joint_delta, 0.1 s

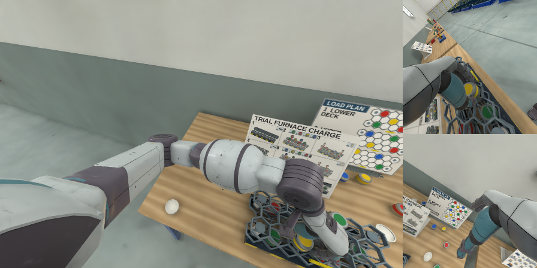R joints 17 107 18 90 105 -76 6, 566 -635 619, 0 0 -100, 100 0 0, 119, tips 21 -14 152, 30 130 154, 6 130 155. L joints 66 13 -79 126 58 -75 4, 301 -238 150, 0 1 -100, 17 99 1, 41, tips 20 -28 153, 34 -88 155, 10 -90 154. Torso joints 545. Base. Head 20 46. Camera 136 27 675, 65 24 -72, 34 -94 0

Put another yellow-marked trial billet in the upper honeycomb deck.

R500500500501500500500500t500500500 L496502497498496504497486t502478495i499509498m499512497 B500500500
